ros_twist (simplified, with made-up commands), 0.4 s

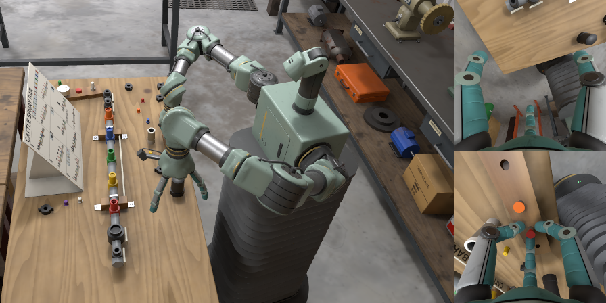R 323 -361 916, 0 0 -100, -52 86 0, 21, tips 0 -19 146, 15 9 146, -16 9 147. L 481 127 1213, 0 0 -100, 0 -100 0, 142, tips 0 82 147, 71 -41 147, -71 -41 147. Base. Camera 768 855 2154, -36 -61 -70, -91 39 13

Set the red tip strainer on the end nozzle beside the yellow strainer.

right_twist: {linear: {x: 0.000, y: -0.001, z: 0.001}, angular: {x: 0.00, y: 0.00, z: 0.00}}
right_gripper: {position: 0.007}
right_thumb: {thumb_x: 0.000, thumb_y: 0.023, thumb_z: 0.001}
right_index: {index_x: -0.019, index_y: -0.011, index_z: 0.000}
right_middle: {middle_x: 0.017, middle_y: -0.010, middle_z: 0.000}
left_twist: {linear: {x: 0.000, y: 0.000, z: 0.000}, angular: {x: 0.00, y: 0.00, z: 0.00}}
left_gripper: {position: 0.142}
left_thumb: {thumb_x: 0.000, thumb_y: 0.000, thumb_z: 0.000}
left_index: {index_x: 0.000, index_y: 0.000, index_z: 0.000}
left_middle: {middle_x: 0.000, middle_y: 0.000, middle_z: 0.000}
cmd_vel: {linear: {x: 0.000, y: 0.000}, angular: {z: 0.000}}
